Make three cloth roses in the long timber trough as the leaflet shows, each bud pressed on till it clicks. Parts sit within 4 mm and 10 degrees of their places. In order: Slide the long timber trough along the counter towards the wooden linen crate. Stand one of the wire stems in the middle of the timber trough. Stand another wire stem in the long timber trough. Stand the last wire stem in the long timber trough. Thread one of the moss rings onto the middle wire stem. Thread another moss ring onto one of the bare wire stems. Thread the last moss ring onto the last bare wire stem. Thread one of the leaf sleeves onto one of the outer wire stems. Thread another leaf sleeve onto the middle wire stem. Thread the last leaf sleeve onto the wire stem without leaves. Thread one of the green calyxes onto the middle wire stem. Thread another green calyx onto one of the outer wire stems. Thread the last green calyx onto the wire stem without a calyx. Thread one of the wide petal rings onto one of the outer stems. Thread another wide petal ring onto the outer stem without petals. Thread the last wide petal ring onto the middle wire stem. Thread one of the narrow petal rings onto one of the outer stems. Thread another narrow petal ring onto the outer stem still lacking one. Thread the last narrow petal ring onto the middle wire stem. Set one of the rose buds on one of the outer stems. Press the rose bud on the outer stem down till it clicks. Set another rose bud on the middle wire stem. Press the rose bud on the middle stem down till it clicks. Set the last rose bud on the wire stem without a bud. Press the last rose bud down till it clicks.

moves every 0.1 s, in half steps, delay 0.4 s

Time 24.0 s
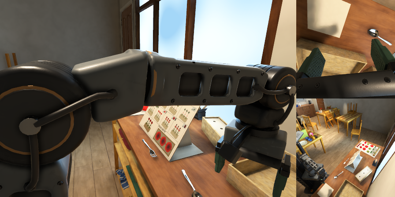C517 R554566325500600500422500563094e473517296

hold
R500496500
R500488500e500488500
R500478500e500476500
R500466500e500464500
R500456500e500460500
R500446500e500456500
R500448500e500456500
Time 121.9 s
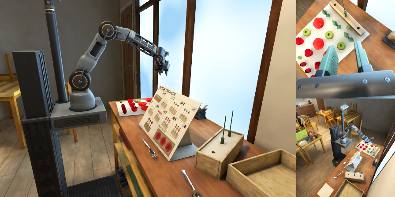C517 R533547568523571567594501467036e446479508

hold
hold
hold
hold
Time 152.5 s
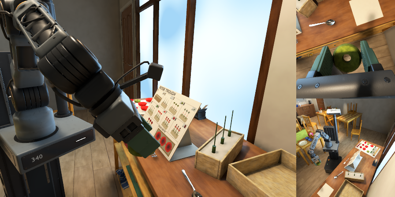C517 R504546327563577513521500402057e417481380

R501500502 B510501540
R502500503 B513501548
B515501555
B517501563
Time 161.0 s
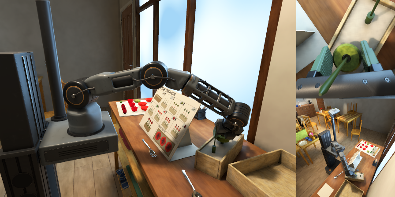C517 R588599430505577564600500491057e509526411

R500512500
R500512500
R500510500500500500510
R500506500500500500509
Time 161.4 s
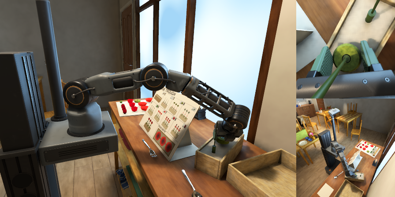C517 R588601430505577564600500491057e509527411

hold
hold
hold
hold
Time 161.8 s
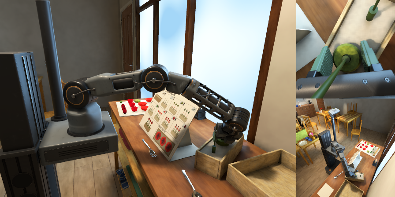C517 R588603430505577564600500491057e509528411

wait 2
R498482483
R497462467498498499500
R493444461498492499500
R490438472496482500506
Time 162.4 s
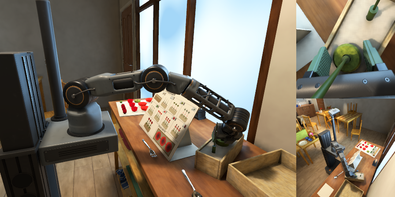C517 R588604430505577564600500491066e510529410

R481436506489460499500
R472438542485438499500
R469446569481422497500
R469454581481418493500
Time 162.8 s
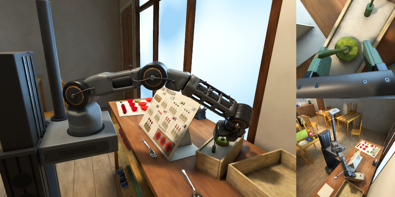C517 R587595424503577563600500495066e508524408

R471460586482416491500
R472460589483416489500
R472462589485416485500
R474460586489418483500
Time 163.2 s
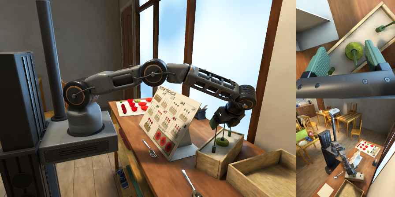C517 R582584430482583553595500532072e509524414

R476460586490418481500
R479460588492418480500
R479460588497418480500
R479460588499418479500
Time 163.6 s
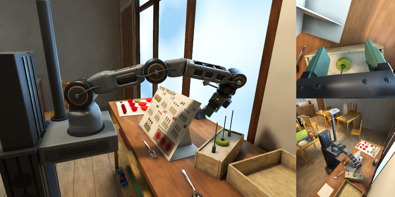C517 R576575451466591522554500584072e508521433

R480460591504418479500
R479462593506416480500
R479466593508416484500
R477472592509416487500
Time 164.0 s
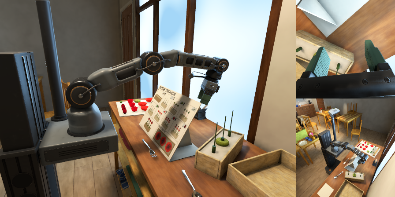C517 R571566469473596499497500600072e502514446

R476482591509418491500
R470492593506416497500
R466504593503416499500
R465518590497416501500
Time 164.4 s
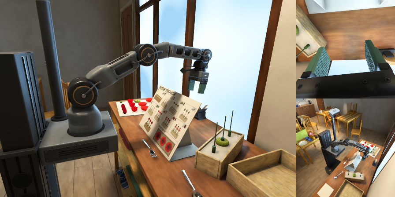C517 R567559488490599492440500580072e495508455

R462530586493416501500
R459540584487416500500
R457548584483416498500
R458554582481418497500
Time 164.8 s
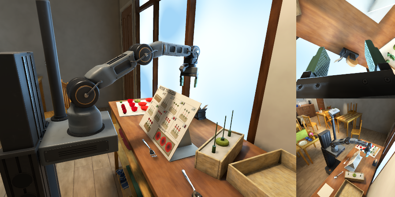C517 R560558508497600491405500532072e492511465

R458558582481418493500
R460558583483418489500
R457556584485418485500
R459556584486418484500
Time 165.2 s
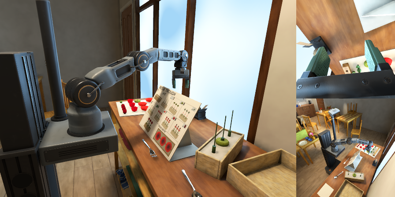C517 R551567525506598481404500472072e487522477

R460556585489418483500
R459556587492418480500
R459556589497418480500
R458554591499418479500
